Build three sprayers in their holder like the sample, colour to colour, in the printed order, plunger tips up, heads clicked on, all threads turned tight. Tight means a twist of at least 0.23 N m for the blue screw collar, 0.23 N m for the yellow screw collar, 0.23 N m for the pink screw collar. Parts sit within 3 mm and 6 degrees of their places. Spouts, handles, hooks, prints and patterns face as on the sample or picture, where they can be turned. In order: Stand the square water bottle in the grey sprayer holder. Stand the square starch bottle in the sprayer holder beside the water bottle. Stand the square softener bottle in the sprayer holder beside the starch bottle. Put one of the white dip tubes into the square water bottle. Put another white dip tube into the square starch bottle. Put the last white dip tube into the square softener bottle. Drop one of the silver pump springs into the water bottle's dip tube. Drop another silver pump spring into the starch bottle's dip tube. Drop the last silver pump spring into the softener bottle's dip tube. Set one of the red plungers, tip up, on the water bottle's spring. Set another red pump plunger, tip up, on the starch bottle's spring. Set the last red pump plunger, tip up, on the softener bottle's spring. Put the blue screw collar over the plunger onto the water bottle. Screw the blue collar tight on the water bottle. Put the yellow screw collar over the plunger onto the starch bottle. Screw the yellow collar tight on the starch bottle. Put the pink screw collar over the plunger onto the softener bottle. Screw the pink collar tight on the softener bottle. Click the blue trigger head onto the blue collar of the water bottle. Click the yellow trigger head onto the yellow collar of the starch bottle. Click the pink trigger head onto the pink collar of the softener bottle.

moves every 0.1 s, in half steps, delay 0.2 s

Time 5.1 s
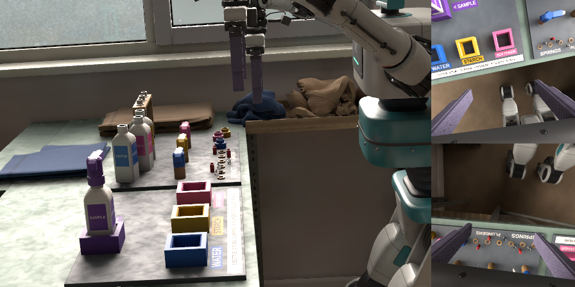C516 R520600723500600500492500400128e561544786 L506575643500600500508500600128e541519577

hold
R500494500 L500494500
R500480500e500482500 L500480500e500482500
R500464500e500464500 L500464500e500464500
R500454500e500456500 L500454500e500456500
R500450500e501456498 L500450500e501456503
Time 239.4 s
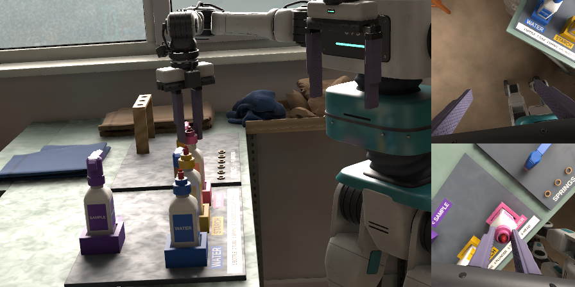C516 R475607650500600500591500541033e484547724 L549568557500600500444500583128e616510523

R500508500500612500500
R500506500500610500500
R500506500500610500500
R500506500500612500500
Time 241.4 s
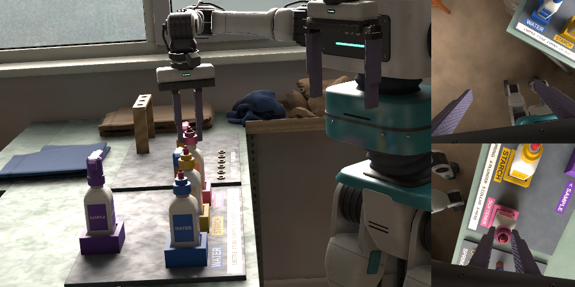C516 R475608650500600500401500485033e484546725 L549568557500600500444500583128e616510523

R500504500500412500500
R500500500500394500500
R502500501500390500500
R500500500500390500500
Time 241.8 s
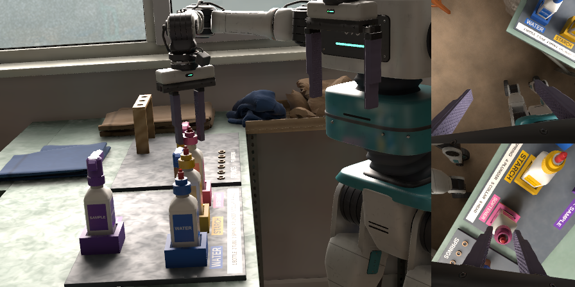C516 R475608650500600500413500450043e484546725 L549568557500600500444500583128e616510523

R500500500500390500500e499496496
R500500500500390500500
R500500500500392500500
R500500500500392500500
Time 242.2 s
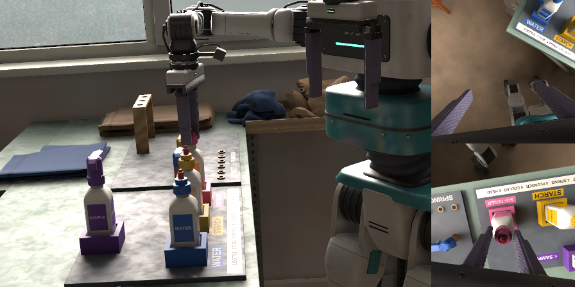C516 R475608650500600500479500402043e484546725 L549568557500600500444500583128e616510523

R500500500500390500500
R500500500500390500500e499496496
R500500500502390501500
R500500500500392500500
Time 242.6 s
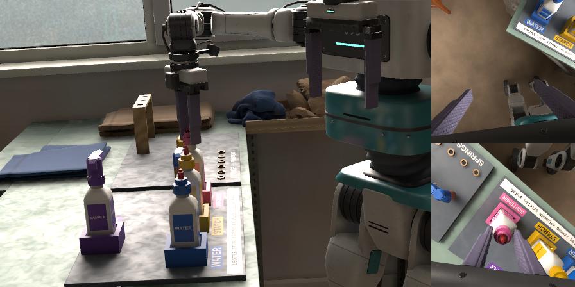C516 R475608650500600500549500413043e484547725 L549568557500600500444500583128e616510523

R500500500500392500500
R499500502500390500500
R500500500500390500500e501496503
R500500500500392500500
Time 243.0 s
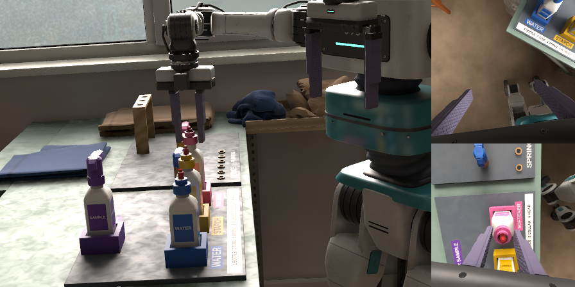C516 R475608650500600500597500477043e484547724 L549568557500600500444500583128e616510523

R500500500500392500500
R500500500500390500500
R500500500500390500500
R500500500500390500500e501496503
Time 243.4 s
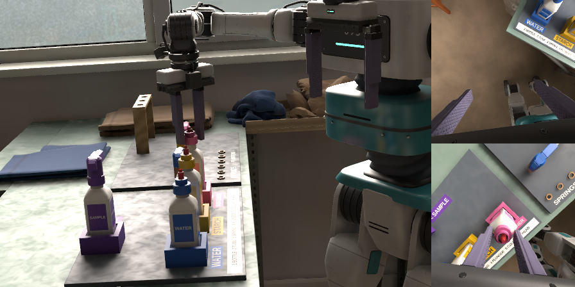C516 R475608650500600500576500565043e484547724 L549568557500600500444500583128e616510523

R500502500500390500500
R500500500500392500500
R500500500500392500500
R500500500498390499500
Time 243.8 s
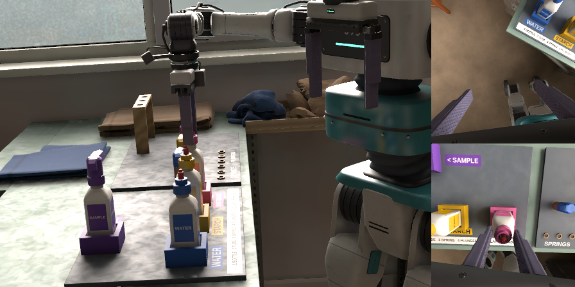C516 R475608650500600500503500600043e484547724 L549568557500600500444500583128e616510523

R500500500498390499500e502498501
R500500500500392500500
R500500500500398500486
R500500500500432500500
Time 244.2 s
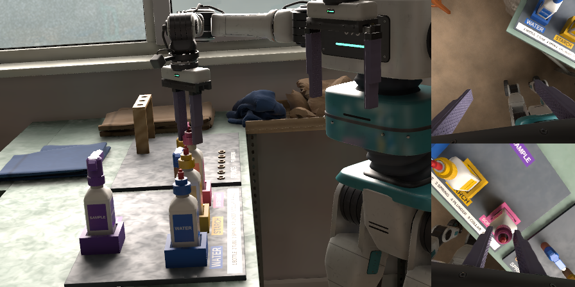C516 R475608650500600500428500570043e484548725 L549568557500600500444500583128e616510523

R500500500500478500500
R500500500500538500500
R500500500500586500500e501494498
R498500499500608500500
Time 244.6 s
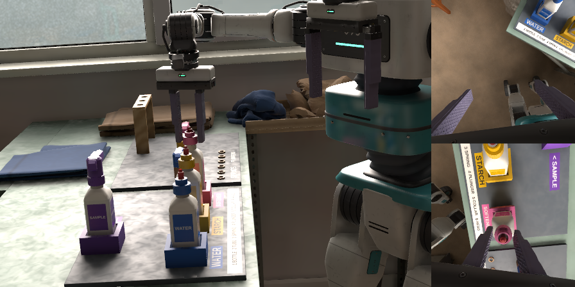C516 R475608650500600500404500527039e484548724 L549568557500600500444500583128e616510523

R498500499500610500500
R500500500499610502500
R500500500499610502500e502492501
R500500500500610500500
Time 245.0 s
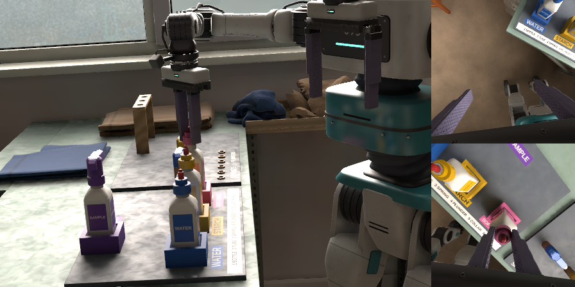C516 R475608650501600500438500578033e484548724 L549568557500600500444500583128e616510523

R500500500500610500500
R500500500502610501500
R500500500500610500500
R500500500500610500500
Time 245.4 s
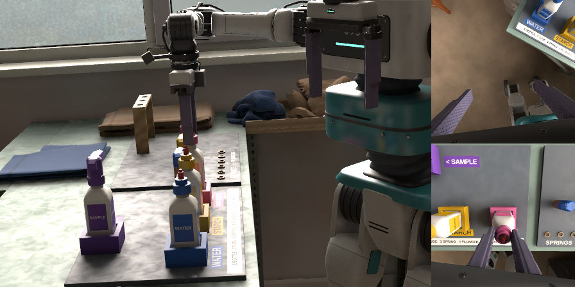C516 R475608650500600500527500596033e484547725 L549568557500600500444500583128e616510523

R500500500500610500500e499494496
R500500500500610500500
R500500500500610500500
R500500500501610498500
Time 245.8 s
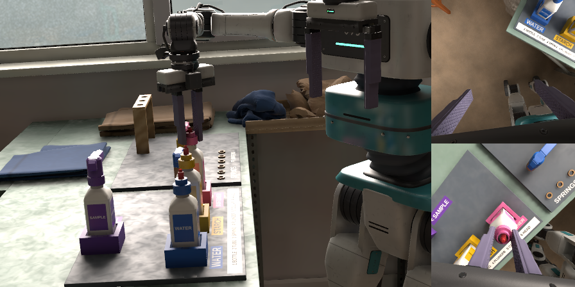C516 R475608650500600500589500545033e484547725 L549568557500600500444500583128e616510523

R500500500501610498500e500496500
R502500501500610500500
R502500501500610500500
R500502500501610498500
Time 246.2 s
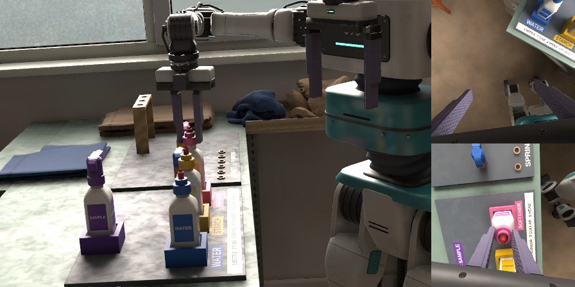C516 R475609650500600500593500464033e484547724 L549568557500600500444500583128e616510523

R500502500501610498500e500494500
R502500501500610500500
R502500501500610500500
R500500500498610499500
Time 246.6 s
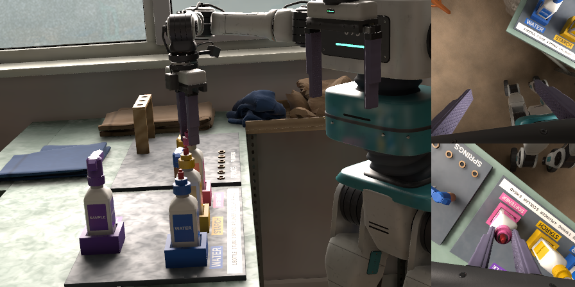C516 R475609650500600500536500407033e484547724 L549568557500600500444500583128e616510523

R501500498498610499500
R501500498500610500500e499496497
R501500498500610500500
R500500500498610499500
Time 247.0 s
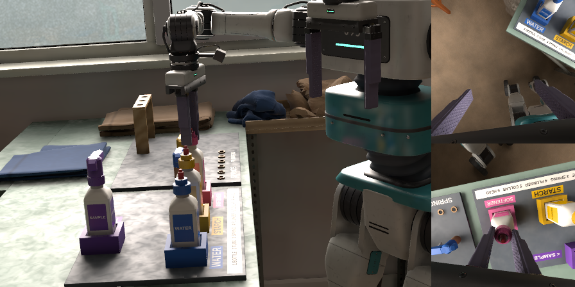C516 R475609650500600500455500411033e484547725 L549568557500600500444500583128e616510523

R500500500498602499500
R500500500498564499500
hold
R501500498
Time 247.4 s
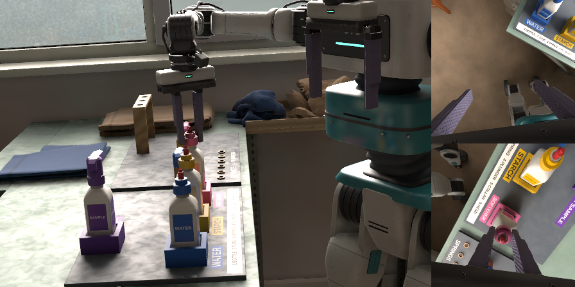C516 R475609650500600500404500472033e484547725 L549568557500600500444500583128e616509523

R501500498500500500500
hold
hold
R500500500498496499510
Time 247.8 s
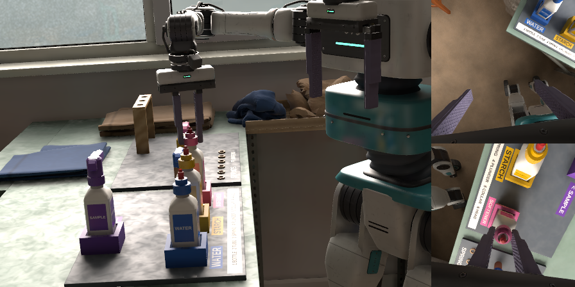C516 R475609650500600500402500481033e484547724 L549568557500600500444500583128e616509523

R500500500498486499500
R500500500500448500500e501494503
R500500500500410500500
R500500500500396500500
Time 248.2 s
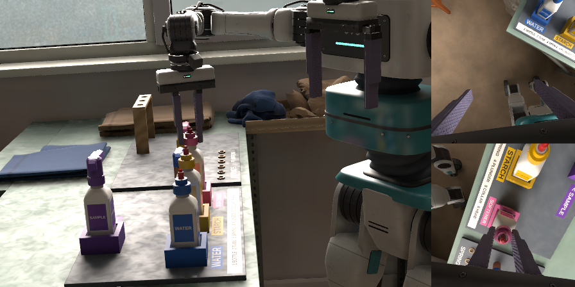C516 R475609650500600500402500479033e484547725 L549568557500600500444500583128e616509523

R500500500500392500500
R500500500500392500500
R500502500500392500500e501496503
R500500500500390500500
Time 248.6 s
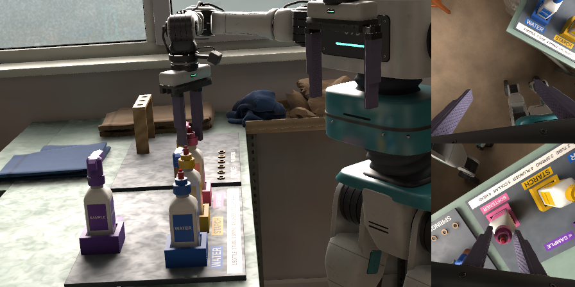C516 R475609650500600500444500417043e484547725 L549568557500600500444500583128e616510523

R500500500500390500500
R500500500500392500500
R500500500500392500500
R500500500500392500500e501496503
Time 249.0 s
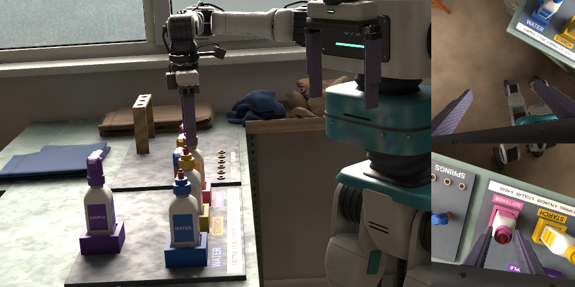C516 R475609650500600500523500403043e484547725 L549568557500600500444500583128e616510523

R500500500500392500500
R500500500500392500500
R500500500500392500500
R500500500500392500500
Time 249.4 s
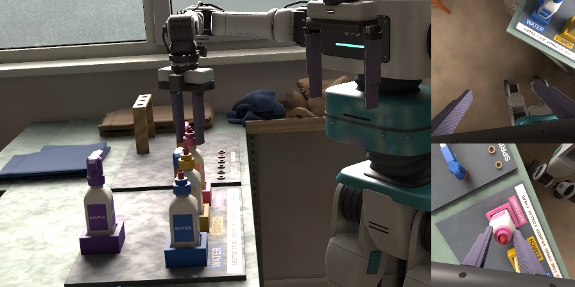C516 R475609650500600500587500451043e484547725 L549568557500600500444500583128e616510523

R498500499500390500500e500496500
R500500500500390500500
R500500500499392502500
R500500500499392502500
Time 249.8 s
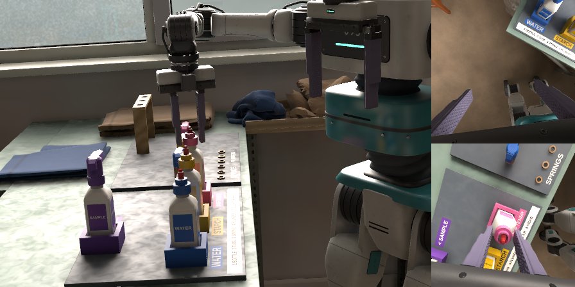C516 R475609650501600500595500531043e484547725 L549568557500600500444500583128e616510523

R500500500500392500500
R500500500500392500500e501498503
R500500500500392500500
R500500500500390500500
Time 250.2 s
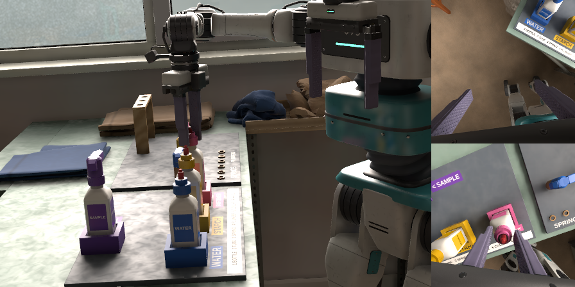C516 R475609650500600500542500591043e484548725 L549568557500600500444500583128e616510523

R500500500500390500500
R500500500500392500500e501498503
R500500500500392500500
R500500500500392500500
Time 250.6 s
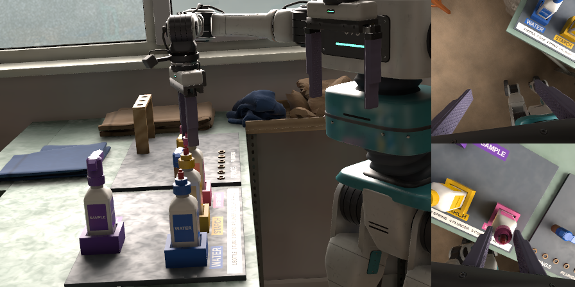C516 R475609650500600500461500592043e484548724 L549568557500600500444500583128e616510523

R500500500500398500486
R500500500500434500500
R500500500500480500500
R500500500500538500500
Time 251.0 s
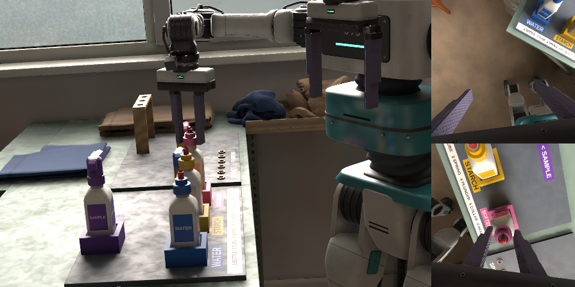C516 R475609650500600500407500536043e484548724 L549568557500600500444500583128e616510523

R500500500500586500500e502492505
R500500500500606500500
R500500500500608500500
R500502500500610500495
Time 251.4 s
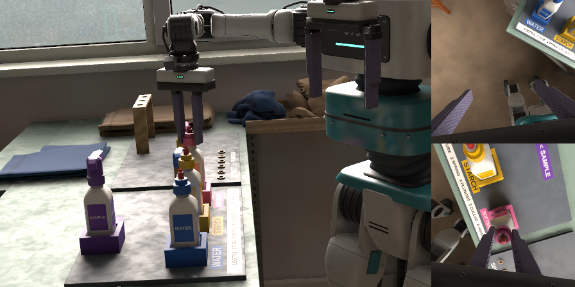C516 R475609650500600500417500555033e484548724 L549568557500600500444500583128e616510523

R500502500500610500500
R500500500500610500500e501494498
R500500500500610500500
R500502500500610500500
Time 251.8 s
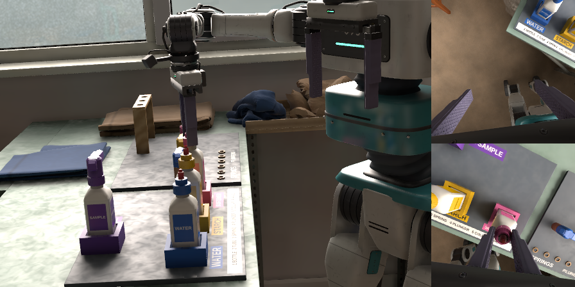C516 R475609650500600500485500599033e484548725 L549568557500600500444500583128e616510523

R500500500500610500500
R500500500500610500500
R500502500500610500500e501492498
R500502500500610500500
